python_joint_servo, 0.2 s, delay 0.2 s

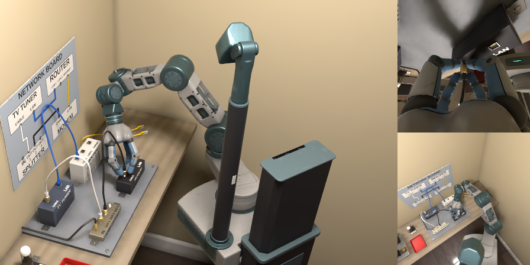R joints 12 -52 34 89 -74 62 -109, 323 302 90, -57 10 -81, -68 -60 41, 27, tips 0 -23 157, 23 0 157, 0 23 158, -23 0 157. Torso joints 551. Base. Camera -910 912 1312, 64 -47 -61, -55 -83 7
arm.servo_j([0.205, -0.916, 0.599, 1.545, -1.288, 1.085, -1.900])
arm.gripper.move(0.027)
arm.move_thumb(0.000, -0.023, 0.157)
arm.move_index(0.023, 0.000, 0.157)
arm.move_middle(0.000, 0.023, 0.158)
arm.move_ring(-0.023, 0.000, 0.157)
torso.move(0.551)
base.move(0.000, 0.000, 0.000)

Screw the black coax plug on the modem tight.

arm.servo_j([0.219, -0.933, 0.591, 1.557, -1.271, 1.075, -1.899])
arm.gripper.move(0.018)
arm.move_thumb(0.000, -0.019, 0.157)
arm.move_index(0.014, 0.000, 0.157)
arm.move_middle(0.000, 0.018, 0.158)
arm.move_ring(-0.013, 0.000, 0.157)
